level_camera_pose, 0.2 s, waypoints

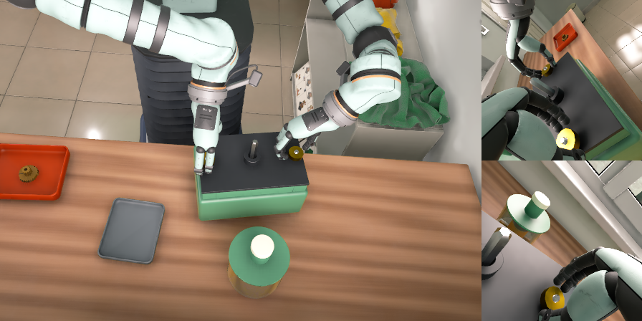R -7 654 422, 0 100 0, -14 0 -99, 33, tips 13 17 105, 18 62 105, 4 62 105. L 157 654 453, 0 100 0, 95 0 30, 33, tips 13 -17 105, 18 -62 106, 3 -63 106. Base. Camera 791, 7 84 54, 100 -8 0
R498663356500600500486500401033t500500500i500500500m500500500 L539663363500600500595500530033t500500500i500500500m500500500 B500500500

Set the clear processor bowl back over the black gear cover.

R498657356500600500487500401035t500499500i500501500m500501500 L539657363500600500595500530036t500501500i499498500m500499500
